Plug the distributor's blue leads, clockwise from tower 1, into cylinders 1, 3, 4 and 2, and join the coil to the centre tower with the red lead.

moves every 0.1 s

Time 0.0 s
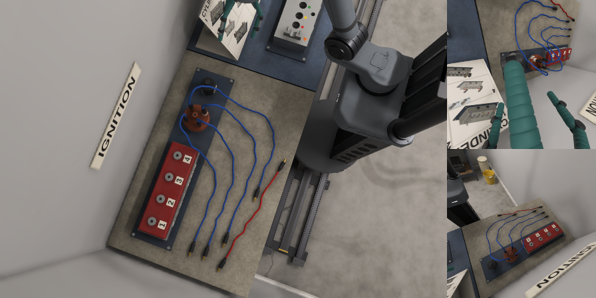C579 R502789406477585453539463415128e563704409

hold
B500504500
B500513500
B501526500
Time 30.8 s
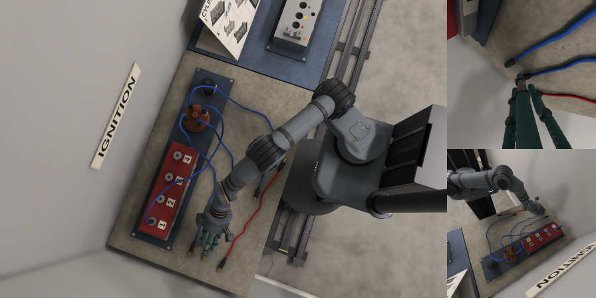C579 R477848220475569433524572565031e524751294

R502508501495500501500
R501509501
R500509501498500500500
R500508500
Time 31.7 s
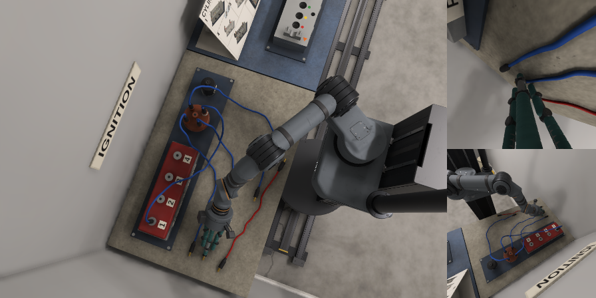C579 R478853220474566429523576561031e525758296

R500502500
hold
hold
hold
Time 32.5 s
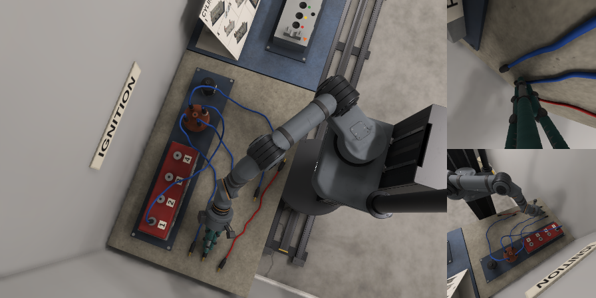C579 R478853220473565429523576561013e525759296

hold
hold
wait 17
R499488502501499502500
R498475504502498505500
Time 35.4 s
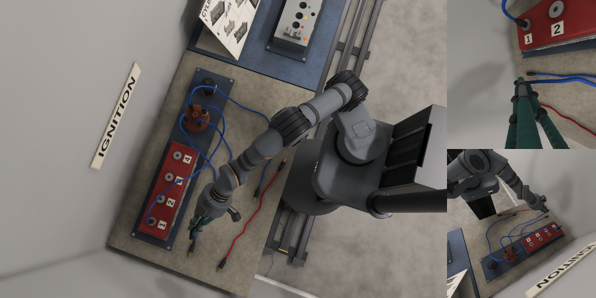C579 R468816241454570445466543584013e539730308

R486474529519489517500
R486475529520489516500
R485479527520490515500
R486481527520491514500
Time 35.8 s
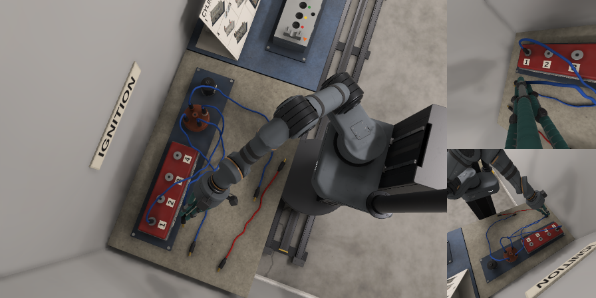C579 R462806253444572458446507584013e541719311

R487482527522491513500
R487484527523490512500
R486488526523490510500
R486490527524491509500e496482491
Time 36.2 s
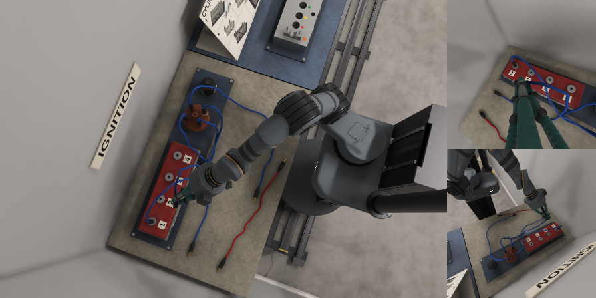C579 R456799266437573473435470570013e540708311

R487493528525492509500
R487496530526491507500
R485501530526491505500
R484509528525492503500
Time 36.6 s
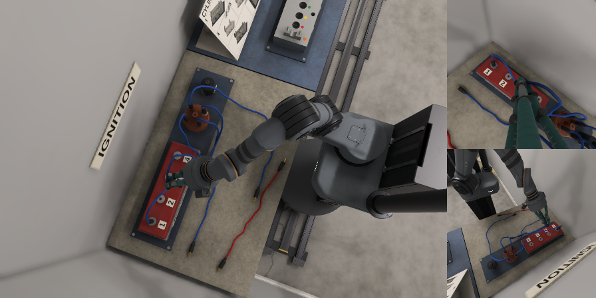C579 R450798279433574492431442544013e537704307

R485521524526492501500
R487533519525491499500
R490541510520492498500
R494543503514494497500
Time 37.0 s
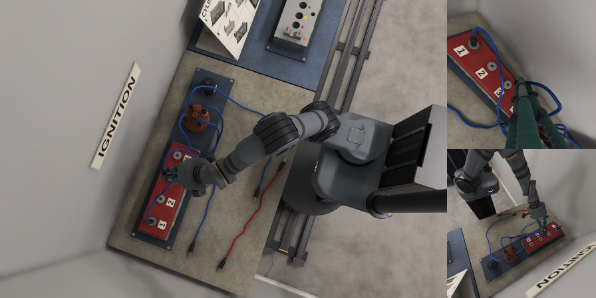C579 R445813286434575508426434514013e527710299

R498535500508497498500
R501524500e491518496
R502512500
R501504501
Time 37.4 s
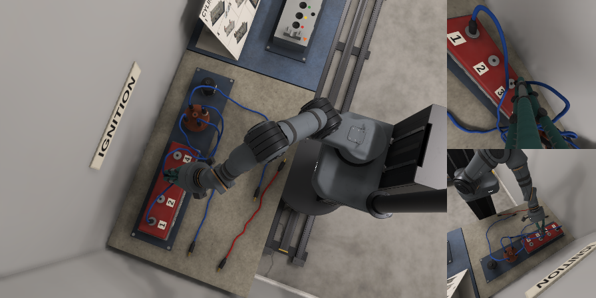C579 R445821286435575511425434509013e522718295

hold
hold
hold
hold
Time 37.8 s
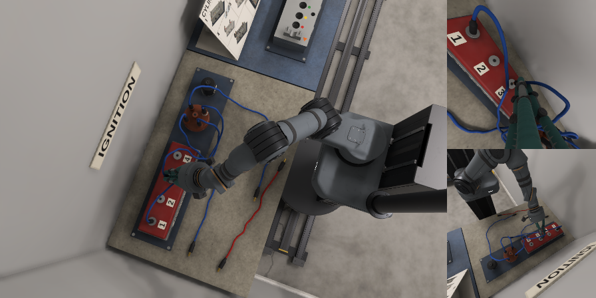C579 R445821286435575511425434510013e522718296

hold
hold
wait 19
R500502500
R501505500500499501500
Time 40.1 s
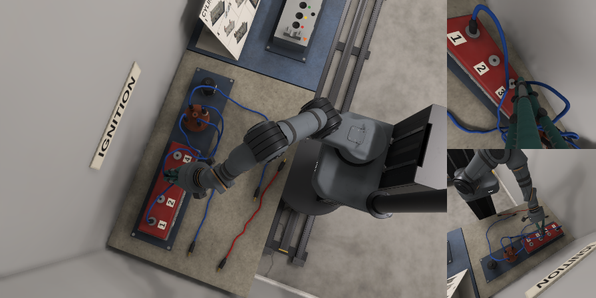C579 R445822286435576511425434510013e521718295

R501506501
R501506501
R500505501
R500505499
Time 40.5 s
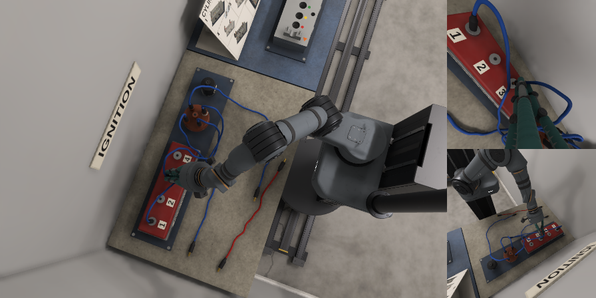C579 R445824286435575510426434509013e521720296

R500506500
R500506500
R500505501
R500505500
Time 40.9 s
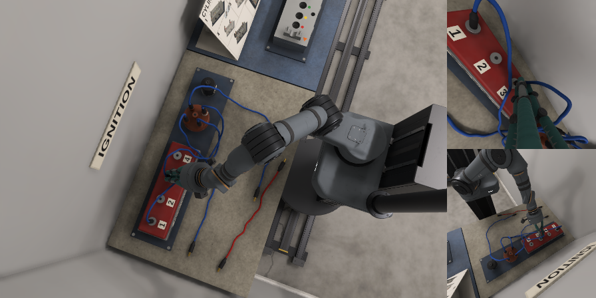C579 R445826286434575510426434509013e520722295

R500507500
R501509500
R501510500
R501511500
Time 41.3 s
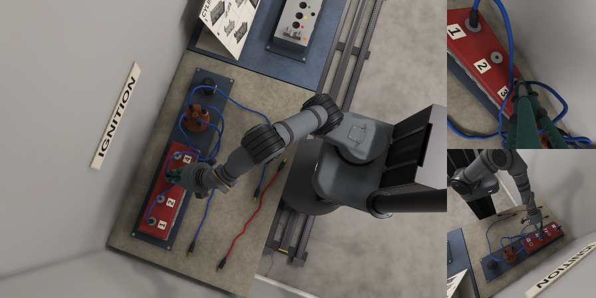C579 R445828286433574510427433509012e520724295

R501511500
R502513500499500498500
R502515501
R502517501
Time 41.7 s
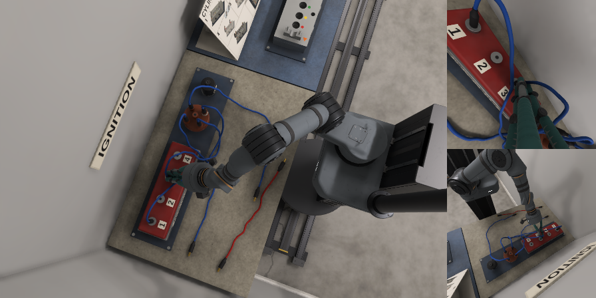C579 R445828286432572510428431509012e520725295

R502519500
R502521500
R503523500
R503523501
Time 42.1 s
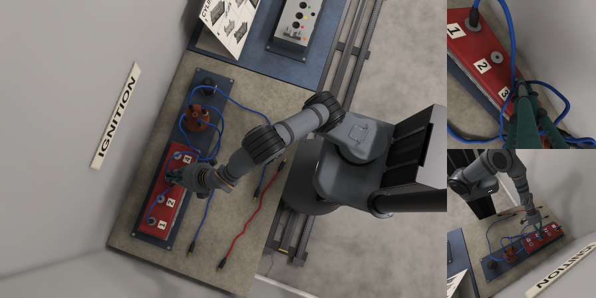C579 R445829286431572510429430509013e520726295

R504524501
R504527501
R496503499500500499500
hold
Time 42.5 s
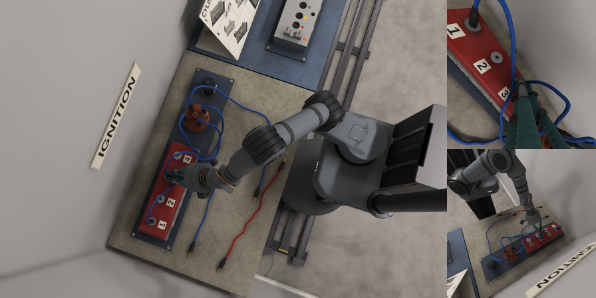C579 R445830286430571510430429509013e520727295

hold
hold
hold
hold
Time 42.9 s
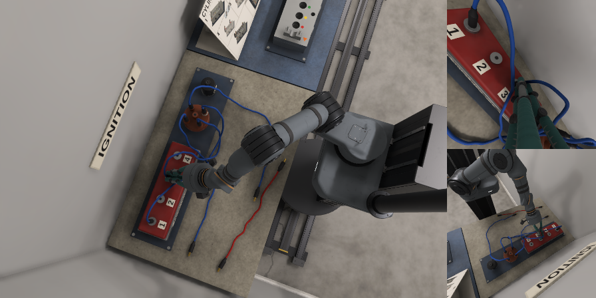C579 R445829286430571510430430509012e520726295

R498500499
R498498499
R498497499
hold
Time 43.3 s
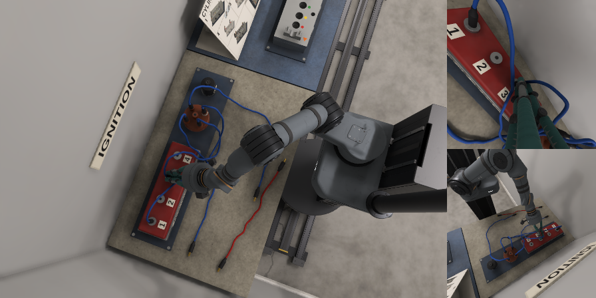C579 R445829286431572510429431509012e520725295

hold
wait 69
R499497499500500501518
R501495499
R508488498
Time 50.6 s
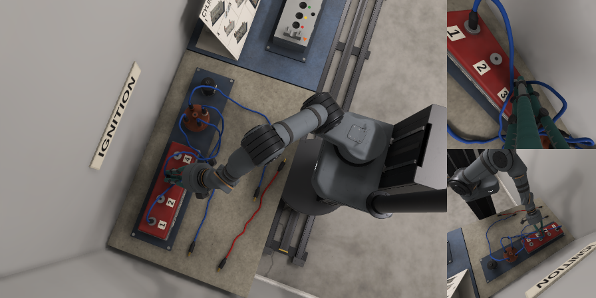C579 R445828286431572510429430509018e520725295

R517482497
R526473495
R534466492498501501500
R537464487489505501500
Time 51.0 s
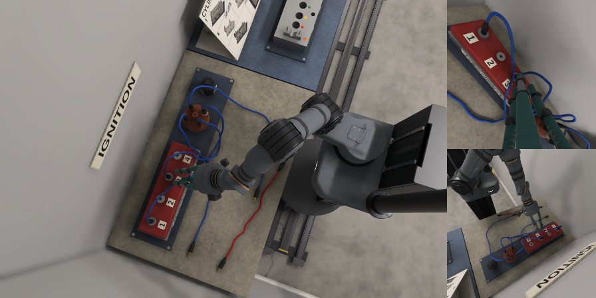C579 R457815283430571508430430513030e530714296

R535466480479510499500
R527475473475512497500
R518485467474512496500
R510494463474511495500
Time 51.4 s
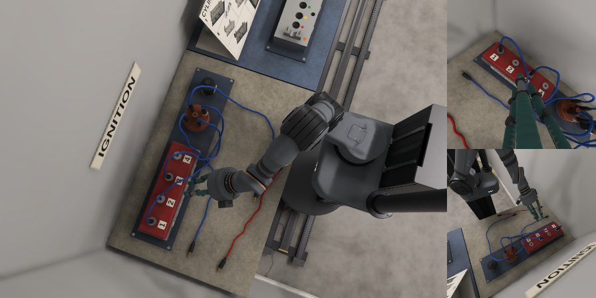C579 R468805270432573493434444549030e542705301

R505498462474511493500
R502501464475512491500
R501503466476512490500
R499505467476512489500
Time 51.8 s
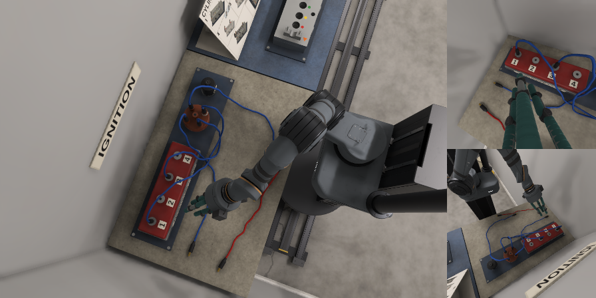C579 R469806255439576477440475576030e542707300

R498506469476511488500
R498508470477511487500
R498509471477512487500
R497511471478512486500
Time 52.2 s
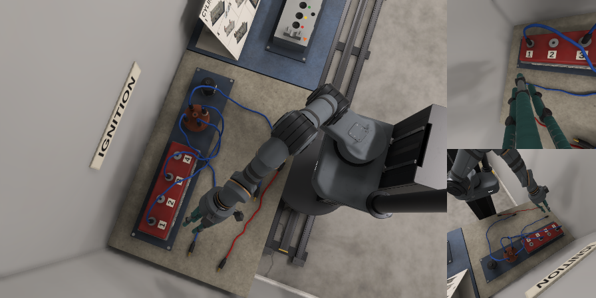C579 R468809243447576463453509588030e538713300

R497513472478511484500
R496516472479511483500
R495520475480512483500e482525495
R495525478482512482500e479529494
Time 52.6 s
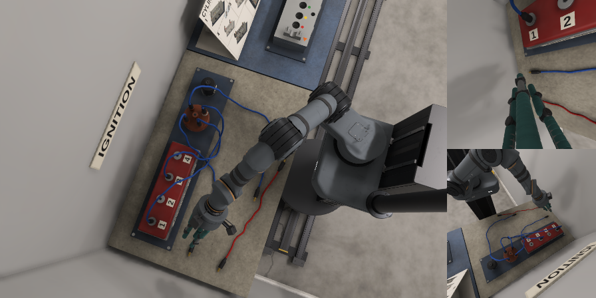C579 R466816231458574448476546586030e531723298

R495530481483512482500e479530494
R496536487484513481500e477534494
R496541490485513480500e476538495
R497544495488512481500e476538495
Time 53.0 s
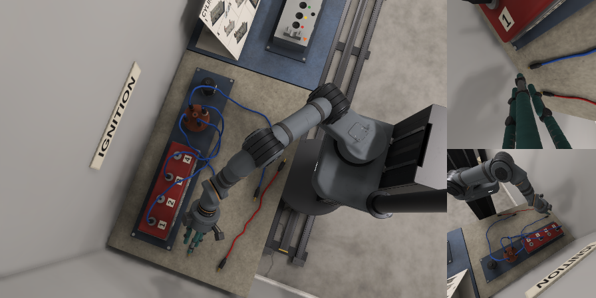C579 R464834224469571437512569572030e521737295

R498543498491509484500
R499535500495505491500
R500525501498502497500
R501513501
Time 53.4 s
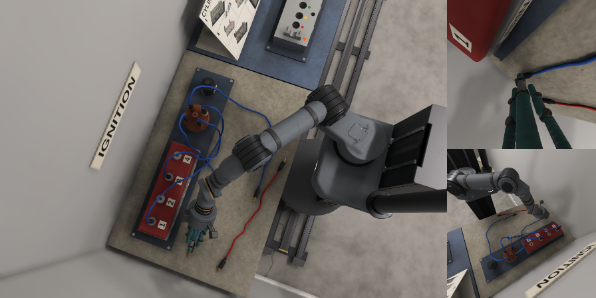C579 R464847224473570434525571565030e515750294

hold
hold
hold
R500503501499500500500
R500506501498500500500
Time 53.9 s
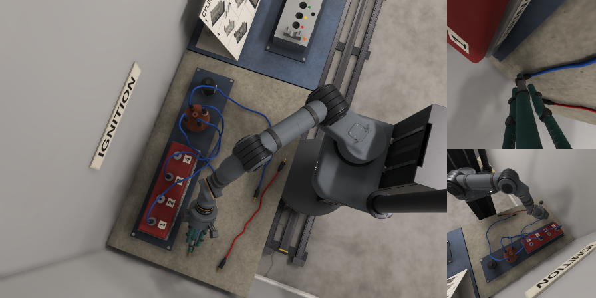C579 R464848224473570434525572565030e515752295

R500509500496499501500
R501511500495499501500
R501509501
R501505500
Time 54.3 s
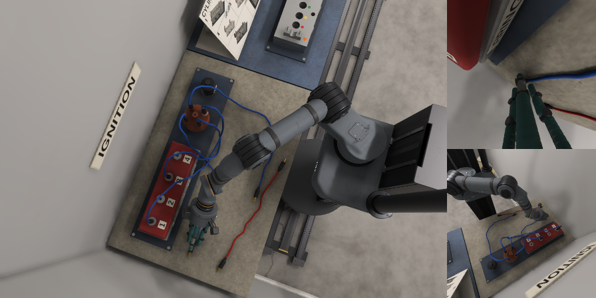C579 R464852224473566430524575562030e515758297

hold
R500501500
hold
hold
R500501500499500500470
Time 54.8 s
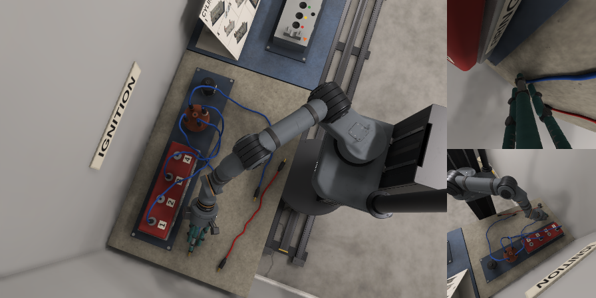C579 R464853224473566430524575561030e515759297

R500501500
hold
hold
hold
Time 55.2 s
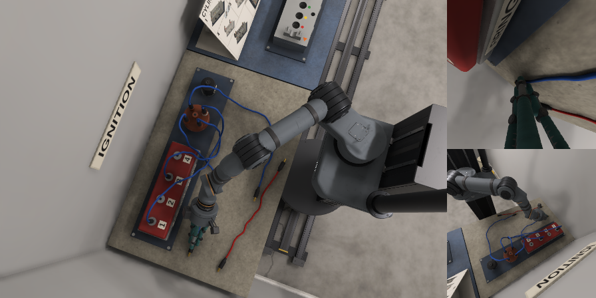C579 R464853224473565429524576561014e515759297

R500501500
hold
hold
hold
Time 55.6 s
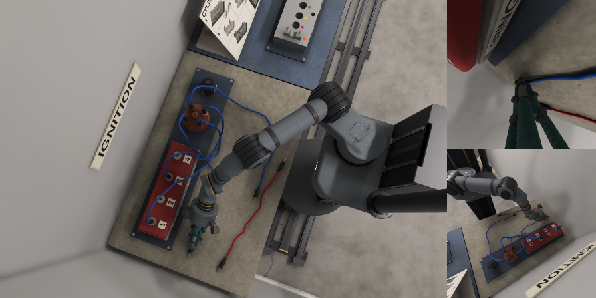C579 R464853224473565429524576561012e515759297

hold
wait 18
R500498500501500501500
R500489502501500502500
R499476504502499505500
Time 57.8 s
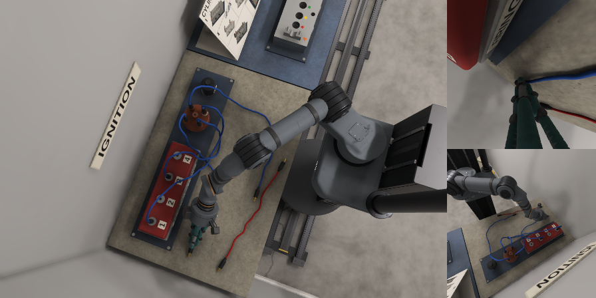C579 R464851225472565430523576561012e516758297

R498464511505496510500
R497457518508493514500
R496455526511492517500
R494456532513490519500
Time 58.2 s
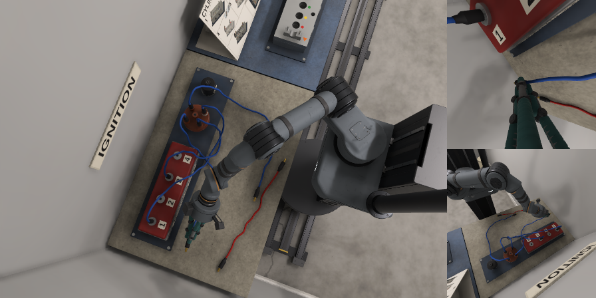C579 R463834232464567435503570571012e524743303

R494459535515489520500
R494463536517489519500
R494467536518490518500
R494471536518490517500
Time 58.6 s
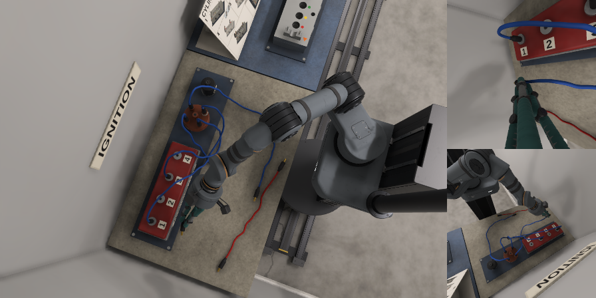C579 R461817248454570445473547584012e534728312

R494475536519490516500
R494477536520490516500
R495479535521490515500
R496481534522490513500
